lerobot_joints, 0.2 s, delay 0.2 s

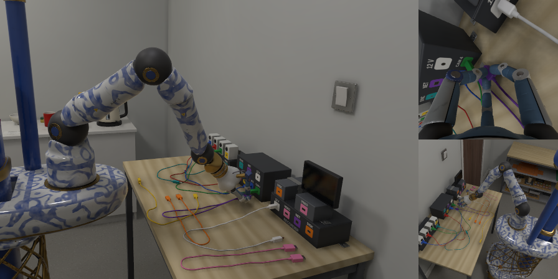R joints 44 50 32 117 0 -21 144, 620 -105 39, 71 5 -71, -70 -7 -71, 9, tips 0 -9 142, 13 4 144, -13 3 144. Torso joints 513. Base. Camera 59 -1051 547, 38 88 -27, 92 -39 4
{"j1.pos": 44.3, "j2.pos": 49.8, "j3.pos": 32.3, "j4.pos": 116.8, "j5.pos": 0.1, "j6.pos": -21.1, "j7.pos": 143.6, "grip.pos": 6, "thumb_x.pos": 0.0, "thumb_y.pos": -9.5, "thumb_z.pos": 142.5, "index_x.pos": 13.3, "index_y.pos": 3.6, "index_z.pos": 144.1, "middle_x.pos": -13.1, "middle_y.pos": 3.5, "middle_z.pos": 143.7, "t1.pos": 513.4, "forward.pos": 0.0, "left.pos": 0.0, "turn_left.pos": 0.0}

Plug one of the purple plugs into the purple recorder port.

{"j1.pos": 44.7, "j2.pos": 48.4, "j3.pos": 32.7, "j4.pos": 117.0, "j5.pos": 0.5, "j6.pos": -20.1, "j7.pos": 143.7, "grip.pos": 0, "thumb_x.pos": 0.0, "thumb_y.pos": -4.6, "thumb_z.pos": 139.7, "index_x.pos": -5.8, "index_y.pos": -1.2, "index_z.pos": 133.2, "middle_x.pos": 5.8, "middle_y.pos": -1.5, "middle_z.pos": 133.7, "t1.pos": 513.4, "forward.pos": 0.2, "left.pos": 0.0, "turn_left.pos": 0.0}
